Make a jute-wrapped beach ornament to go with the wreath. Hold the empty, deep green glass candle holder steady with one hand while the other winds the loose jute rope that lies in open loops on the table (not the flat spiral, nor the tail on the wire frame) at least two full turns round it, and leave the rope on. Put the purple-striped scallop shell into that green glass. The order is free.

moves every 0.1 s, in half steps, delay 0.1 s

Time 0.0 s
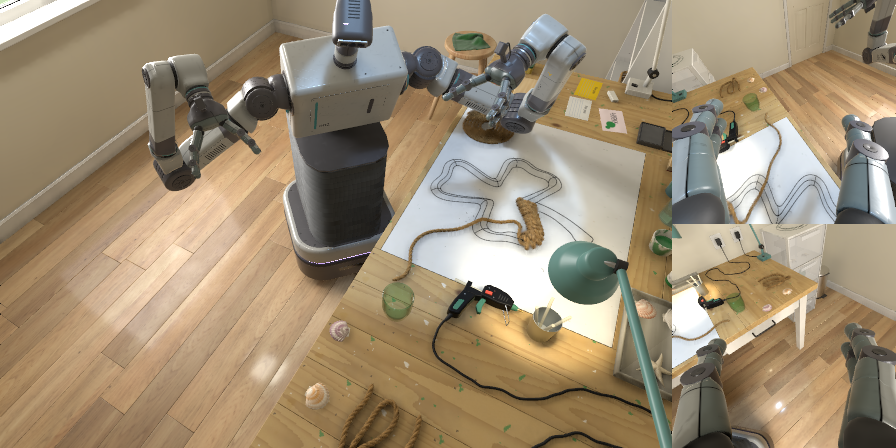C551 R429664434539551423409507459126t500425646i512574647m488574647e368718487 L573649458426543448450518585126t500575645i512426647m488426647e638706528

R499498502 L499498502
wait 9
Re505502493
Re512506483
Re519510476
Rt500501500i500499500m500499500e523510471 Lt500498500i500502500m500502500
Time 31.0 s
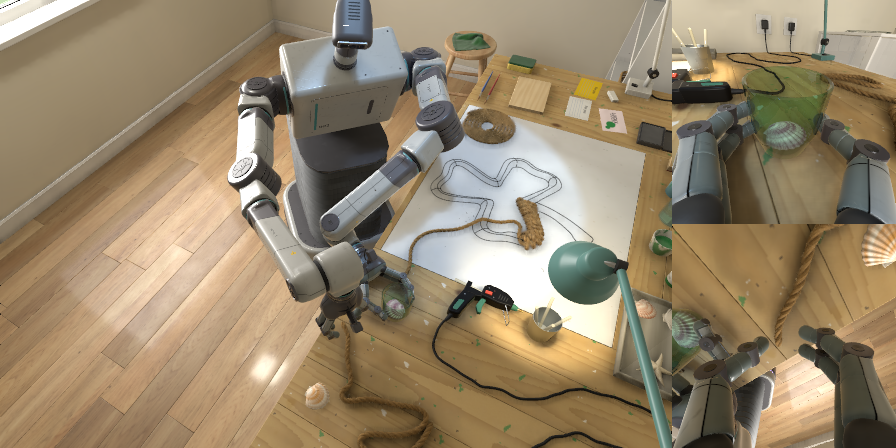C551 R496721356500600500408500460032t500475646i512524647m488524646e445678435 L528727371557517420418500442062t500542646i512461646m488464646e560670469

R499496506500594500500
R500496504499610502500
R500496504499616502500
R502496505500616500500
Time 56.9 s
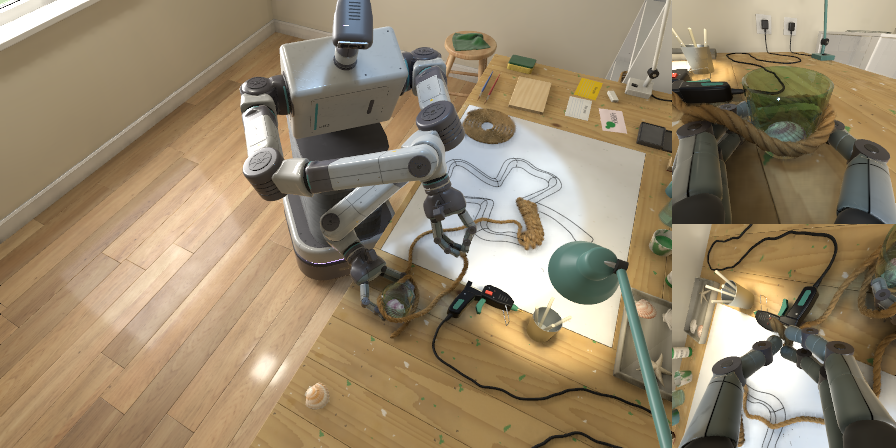C551 R561701394536578449412547510000t500490646i512509648m488503645e447677435 L528727371557517420418500442062t500542646i512461646m488464646e560670469

R426494490512520492500
R429486483512520492500
R430482476513522490500
R431478473515522491500
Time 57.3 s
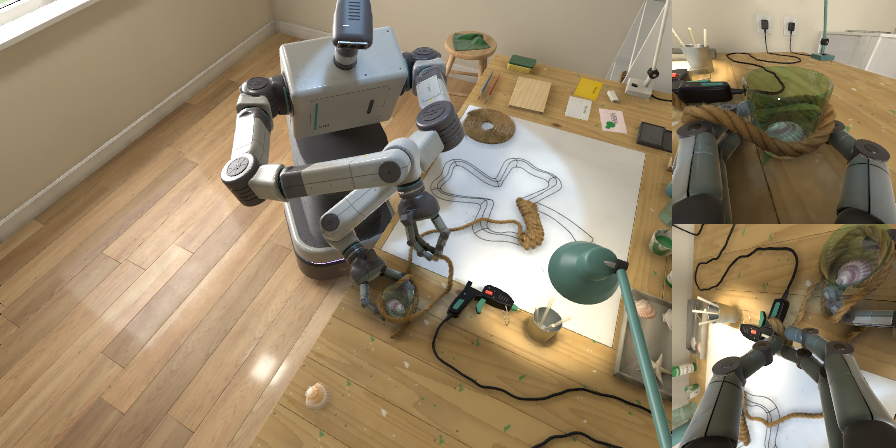C551 R546700390534580450418551526000t500490646i512509648m488503645e435679435 L528727371557517420418500442062t500542646i512461646m488464646e560670469

R435474470513522490500
R435472468513522490500
R435472470513522490500
R435474470515522491500
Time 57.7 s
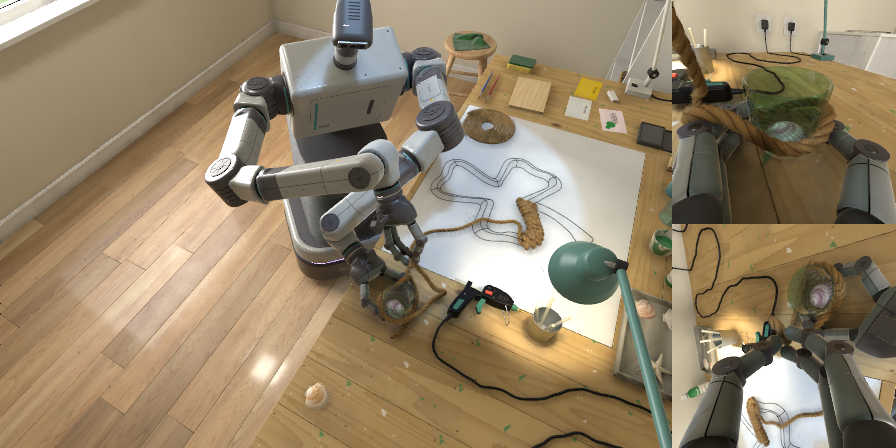C551 R532696384533582453427553543000t500490646i512509648m488503645e427679435 L528727371557517420418500442062t500542646i512461646m488464646e560670469

R433476469513524490500
R433484473513524490500
R432494477513526490500
R432504481515528491500
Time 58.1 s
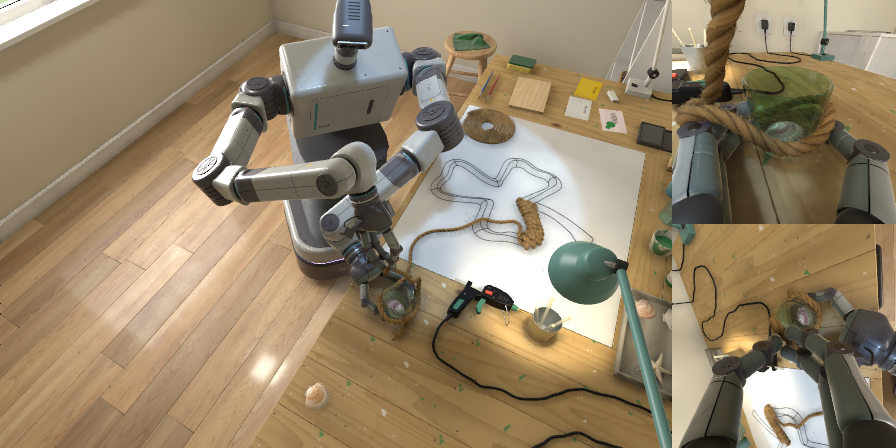C551 R518692378531584456439553559000t500490646i512509647m488503645e419679437 L528727371557517420418500442062t500542646i512461646m488464646e560670469

R436514488517528492500
R442524493517528492500
R449528498514524493500
R461526500511518494500
